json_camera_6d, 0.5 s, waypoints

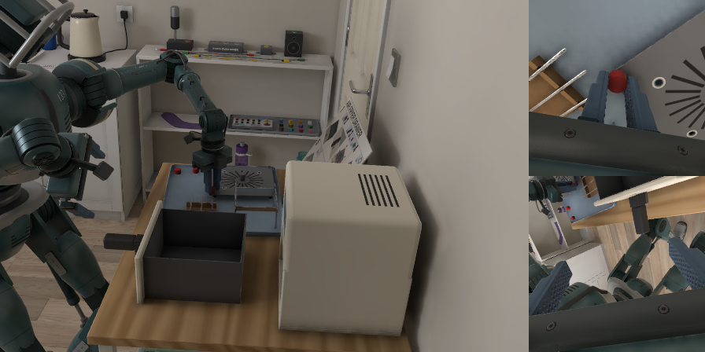R -327 15 1078, 13 33 94, -8 94 -32, 110. L -151 33 1648, -5 89 45, 72 -28 63, 20. Base. Camera 1587, 5 -90 -44
{"right": {"position": [-0.327, 0.015, 1.078], "rotation": [0.988, 0.029, -0.150, -0.076, 0.944, -0.320], "gripper": 0.110}, "left": {"position": [-0.151, 0.033, 1.648], "rotation": [-0.693, -0.353, 0.629, 0.719, -0.282, 0.635], "gripper": 0.020}, "base": [0.000, 0.000, 0.000]}

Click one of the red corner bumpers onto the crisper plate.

{"right": {"position": [-0.327, 0.015, 1.078], "rotation": [0.988, 0.029, -0.150, -0.076, 0.944, -0.320], "gripper": 0.110}, "left": {"position": [-0.152, 0.049, 1.656], "rotation": [-0.694, -0.351, 0.628, 0.718, -0.283, 0.635], "gripper": 0.000}, "base": [0.000, 0.000, 0.000]}
